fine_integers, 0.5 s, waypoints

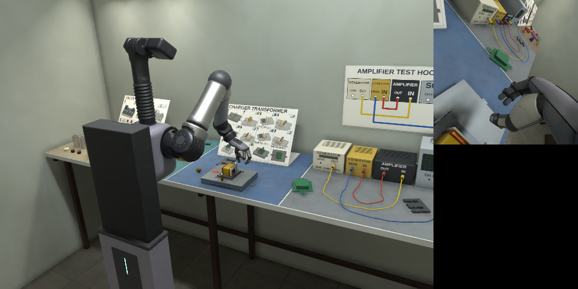R 451 -180 114, 2 0 -100, 2 -100 0, 25, tips 12 20 105, 20 58 106, 5 58 105, -8 34 56. Base. Camera -895 -896 766, 79 50 -35, 51 -86 -6
45114,-18047,11419,-31410,-380,-300,2503,1232,2030,10477,1988,5806,10573,479,5779,10546,-847,3395,5552,0,0,0

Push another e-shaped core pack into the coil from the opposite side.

45022,-18036,16942,-31235,-5317,-2687,6785,1229,-142,10471,1989,7933,10580,534,7927,10554,-845,3406,5492,-1,6,-1
